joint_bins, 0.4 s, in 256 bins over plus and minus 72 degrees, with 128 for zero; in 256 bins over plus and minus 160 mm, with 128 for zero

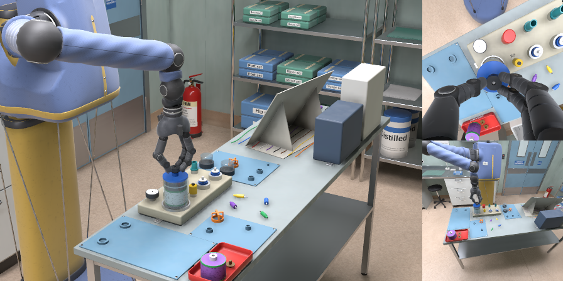R joints 107 43 -114 118 -74 5 102, 666 -218 146, 0 0 -100, 47 88 0, 21, tips 0 -22 176, 15 21 178, -15 21 178. Torso joints 794. Base. Camera 1767 -1875 1052, -46 80 -38, 87 50 0

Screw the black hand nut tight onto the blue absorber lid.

125 128 132 128 125 127 200 10 128 128 128 128 128 128 128 128 128 128 128 128 128
